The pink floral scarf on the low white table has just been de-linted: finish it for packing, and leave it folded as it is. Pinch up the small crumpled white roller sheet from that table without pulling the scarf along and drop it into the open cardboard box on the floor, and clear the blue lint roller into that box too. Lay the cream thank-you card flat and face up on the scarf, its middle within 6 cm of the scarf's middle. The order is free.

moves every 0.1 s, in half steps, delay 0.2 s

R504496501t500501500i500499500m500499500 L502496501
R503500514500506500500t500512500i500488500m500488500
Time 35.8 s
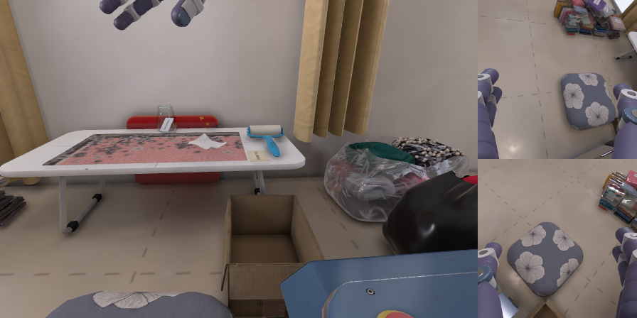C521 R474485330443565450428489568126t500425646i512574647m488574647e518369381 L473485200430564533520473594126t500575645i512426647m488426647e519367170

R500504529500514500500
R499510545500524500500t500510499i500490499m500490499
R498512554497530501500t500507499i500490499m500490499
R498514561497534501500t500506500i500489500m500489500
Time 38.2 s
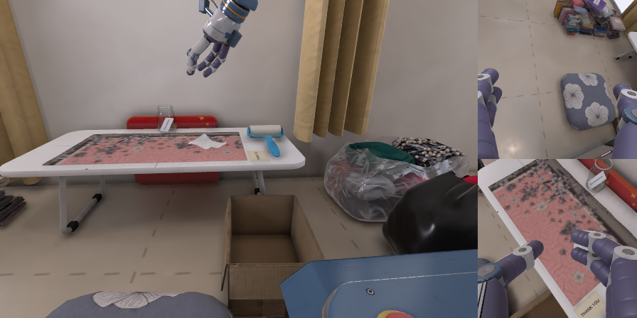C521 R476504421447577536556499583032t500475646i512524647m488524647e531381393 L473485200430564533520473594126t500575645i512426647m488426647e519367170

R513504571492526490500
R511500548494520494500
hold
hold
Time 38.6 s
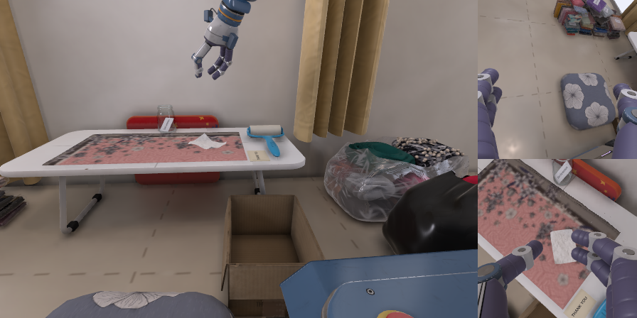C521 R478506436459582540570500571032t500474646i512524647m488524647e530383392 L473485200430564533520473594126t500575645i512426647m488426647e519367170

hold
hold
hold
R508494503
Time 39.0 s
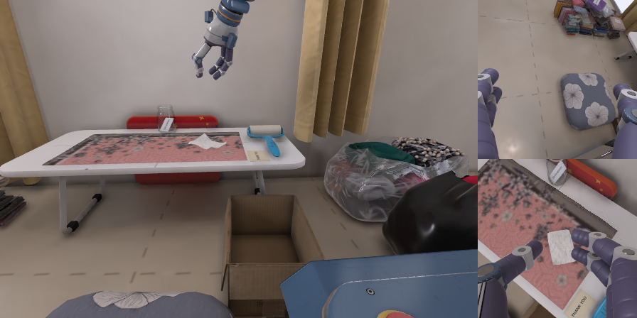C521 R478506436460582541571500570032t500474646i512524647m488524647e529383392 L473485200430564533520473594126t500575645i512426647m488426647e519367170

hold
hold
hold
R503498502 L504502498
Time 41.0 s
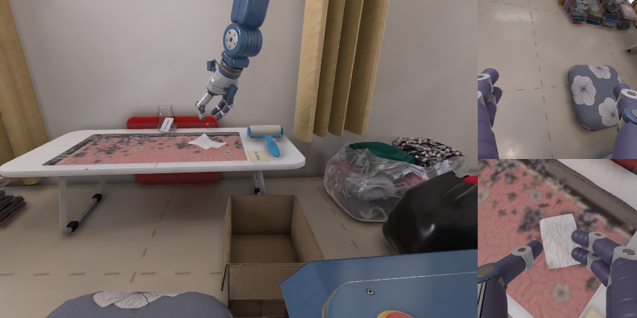C521 R479538436460582541571500570032t500474646i512524647m488524647e528415391 L473517200430564533520473594126t500575645i512426647m488426647e518399170

R503504499e488520490
R503496499
L503498499
hold
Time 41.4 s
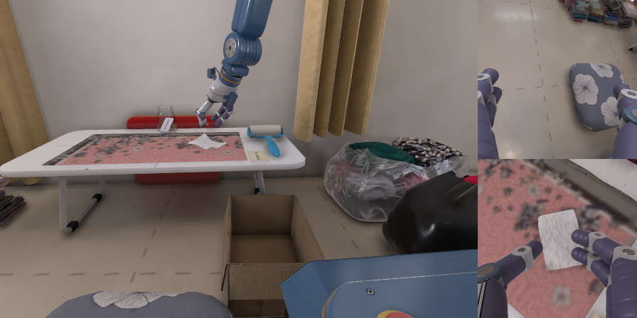C521 R479540436460582541571500570032t500474646i512524647m488524647e529418392 L473520200430564533520473594126t500575645i512426647m488426647e519402170

hold
R497514508505500496500
R494534513507500493500
R491548513509502489500
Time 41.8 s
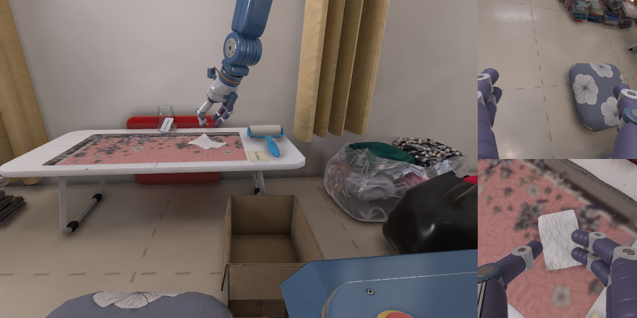C521 R478541437461582542571498570032t500474646i512524647m488524647e527419391 L473520200430564533520473594126t500575645i512426647m488426647e519402170

R490548515511502491500
R491542513510502492500
R497534512507502493500
R502518508
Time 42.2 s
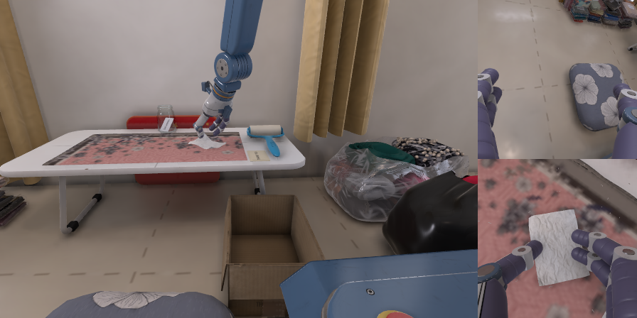C521 R476552440467581548571489569032t500474646i512524647m488524647e519432381 L473520200430564533520473594126t500575645i512426647m488426647e519402170

R505504503503500499500
hold
hold
hold
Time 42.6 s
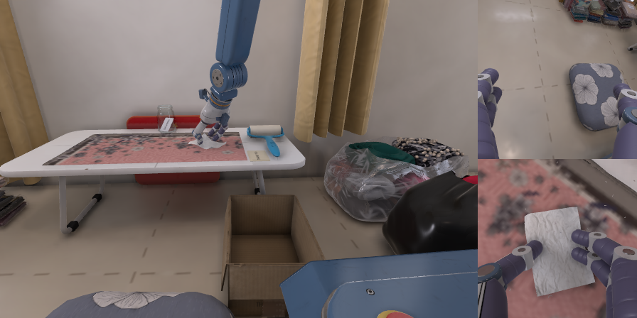C521 R475554440468581549571486569032t500474646i512524647m488524647e518436379 L473520200430564533520473594126t500575645i512426647m488426647e519402170

hold
R506498506
hold
hold
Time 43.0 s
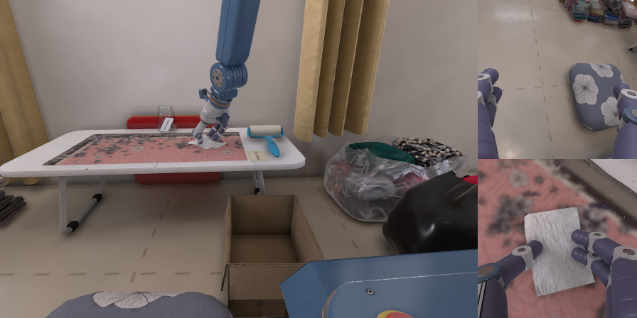C521 R475554441468581549571486569032t500474646i512524647m488524647e518436379 L473520200430564533520473594126t500575645i512426647m488426647e519402170

hold
R505500503
R505504503
R508508503
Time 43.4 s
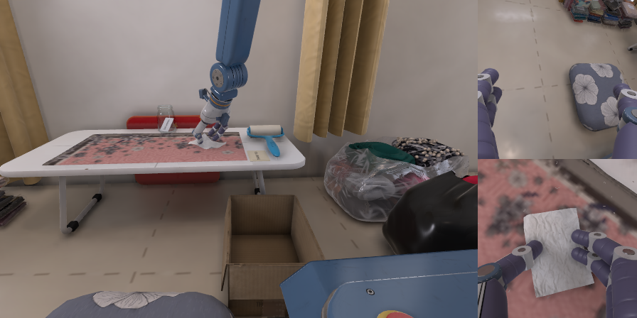C521 R475554441468581550571486569032t500474646i512524647m488524647e518436379 L473520200430564533520473594126t500575645i512426647m488426647e519402170

R508510503
R505510503
R505510503
R506498502 L502498501
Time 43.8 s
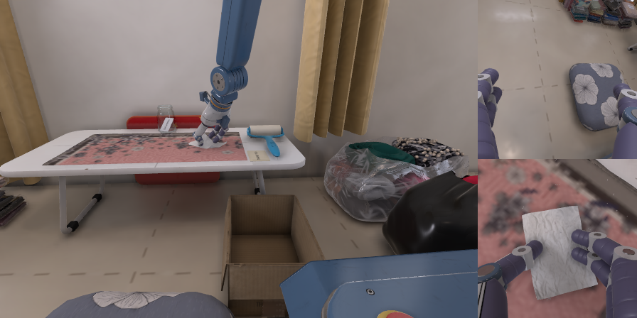C521 R475556441468581550572486569032t500475645i512524647m488524647e518439377 L473520200430564533520473594126t500575645i512426647m488426647e519402170

hold
hold
hold
Rt500499500
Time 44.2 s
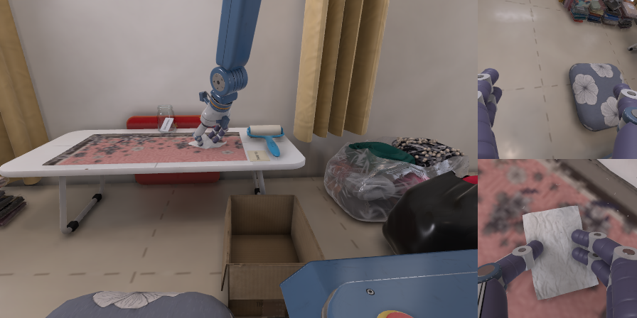C521 R475556441468581549571486569032t500475645i512524647m488525647e518438378 L473520200430564533520473594126t500575645i512426647m488426647e519402170

hold
hold
hold
R507500504t500502499i500498499m500498499
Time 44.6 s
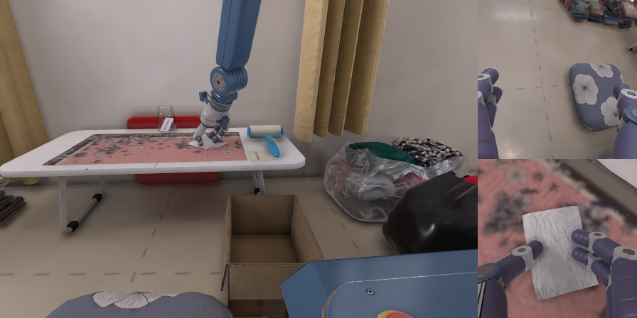C521 R476556441468581549571486569032t500475645i512524647m488524647e518438378 L473520200430564533520473594126t500575645i512426647m488426647e519402170

R507502504501498498500t500512496i500490497m500490497
R507502504502494497500t500522491i500482494m500482494
R507500504503492495500t500530485i500476490m500474490
R506500506503492495500t500524488i500480492m500477491
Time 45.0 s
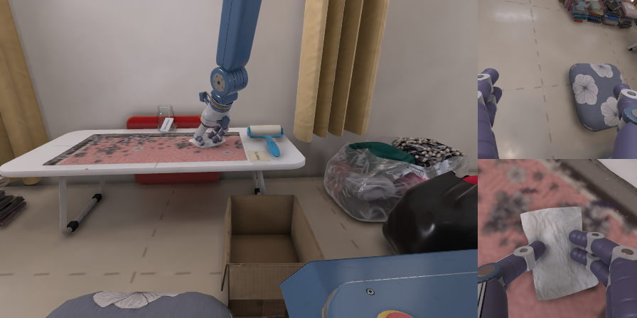C521 R476557441468581549570485570014t500485642i512515644m488518644e518439378 L473520200430564533520473594126t500575645i512426647m488426647e519402170

R504500505503492495500t500518491i500487495m500479491
R505500503503492495500t500515493i500487496m500484494
R505500503504490493500i500486495
R505500503506488492500t500516491i500485493m500484493
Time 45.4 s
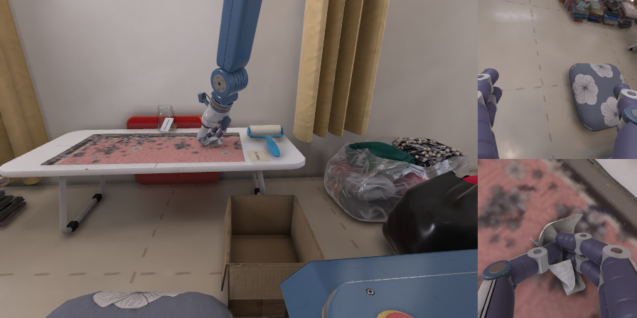C521 R476557441468581549565480574000t500496638i512506642m488508642e518439377 L473520200430564533520473594126t500575645i512426647m488426647e519402170

R505502503504488493500t500518490i500484492m500483492
R507502504505490496500
Ri500483492m500482492
Rt500518489
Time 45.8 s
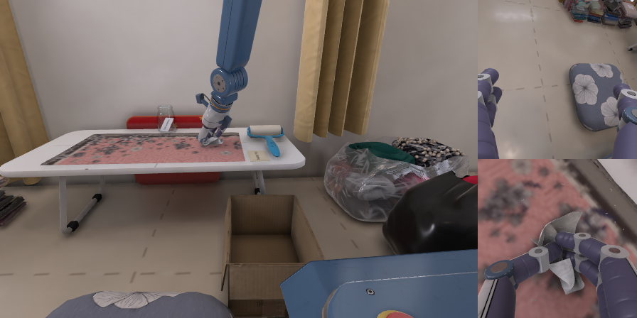C521 R476557441468581550557475578000t500497639i512506643m488507643e518440377 L473520200430564533520473594126t500575645i512426647m488426647e519402170

Rt500519489m500481491
Ri500482491
Rt500519488
Rm500480490
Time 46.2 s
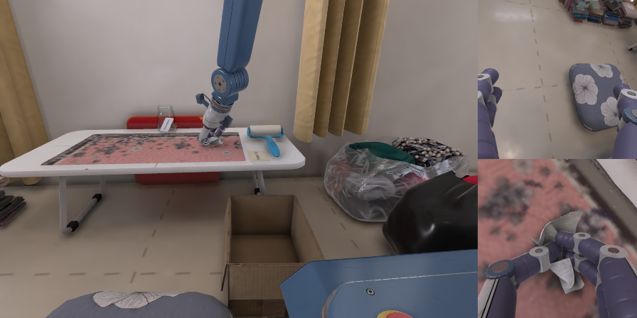C521 R476557441468580550557474578000t500497640i512506643m488507644e518440377 L473520200430564533520473594126t500575645i512426647m488426647e519402170

Rt500520487i500481490
hold
R506494502497500501500
R508474498495500504500
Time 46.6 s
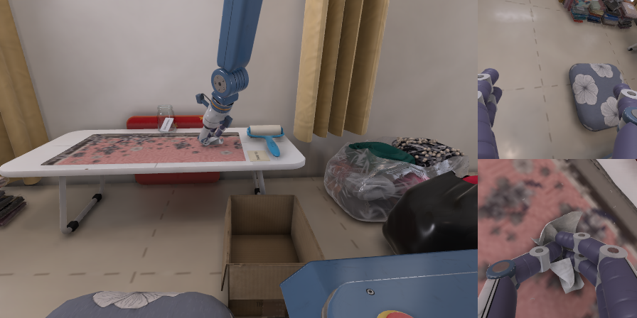C521 R476557441468580550557474578000t500497640i512506643m488507644e518440377 L473520200430564533520473594126t500575645i512426647m488426647e519402170

R512452493494500506500
R514436490491498506500
R512442489490498508500
R507468493
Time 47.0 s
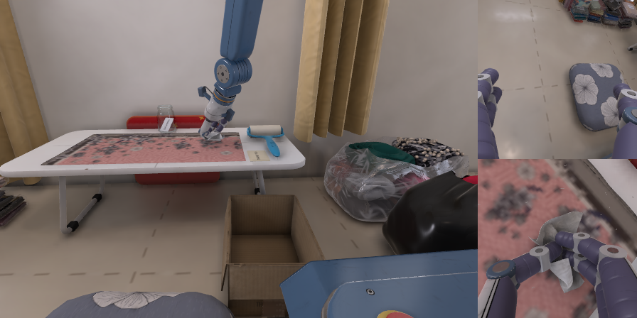C521 R478549439465582546557480580000t500496640i512506643m488507644e521428384 L473520200430564533520473594126t500575645i512426647m488426647e519402170

hold
R502496501
hold
R507492490501500503500
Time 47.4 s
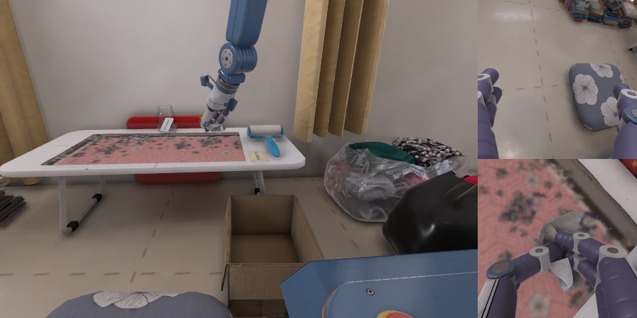C521 R478545438463582544557483580000t500496640i512506643m488507644e524423388 L473520200430564533520473594126t500575645i512426647m488426647e519402170

R514482464502498511500
R525474437505498518500
R533478414506496520500
R539488404507496519500
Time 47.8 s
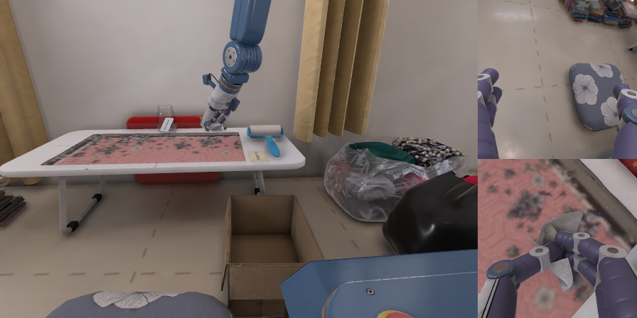C521 R480542431457579545558486580000t500496640i512506643m488507644e527419390 L473520200430564533520473594126t500575645i512426647m488426647e519402170

R544498397505496515500
R546504401503496509500
R549508400503496507500
R551514404501494506500m500480489
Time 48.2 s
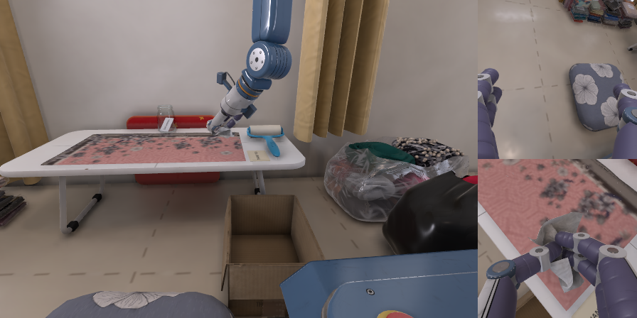C521 R488542409448572547557488581000t500496640i512506643m488507644e524419388 L473520200430564533520473594126t500575645i512426647m488426647e519402170

R555524409501494506500
R557540420501494503500
R555560438500494500500
R556576451500494500500
